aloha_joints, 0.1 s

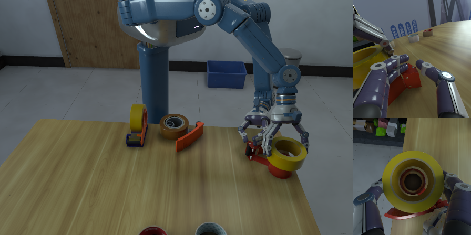R joints 106 -20 52 144 39 -9, 755 -116 90, 44 -32 -84, -59 -81 1, 107, tips 0 -62 147, 12 63 147, -12 63 147. L joints 93 -19 69 128 -66 -86, 639 -139 70, 40 -90 -16, -90 -35 -26, 14, tips 0 16 145, 12 -14 146, -12 -15 147. Torso joints 662. Camera 969 -777 671, -60 53 -60, 66 75 1
[1.632, -0.334, 1.196, 2.228, -1.154, -1.500, 0.11, 0.000, 0.016, 0.145, 0.012, -0.014, 0.146, -0.012, -0.015, 0.147, 1.856, -0.346, 0.899, 2.515, 0.687, -0.149, 0.85, 0.000, -0.062, 0.147, 0.012, 0.063, 0.147, -0.012, 0.063, 0.147, 0.662]

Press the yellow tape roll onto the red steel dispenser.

[1.627, -0.334, 1.190, 2.224, -1.148, -1.493, 0.11, 0.000, 0.017, 0.145, 0.012, -0.015, 0.146, -0.012, -0.014, 0.147, 1.852, -0.345, 0.894, 2.514, 0.689, -0.151, 0.73, 0.000, -0.037, 0.148, 0.012, 0.042, 0.149, -0.012, 0.043, 0.149, 0.662]
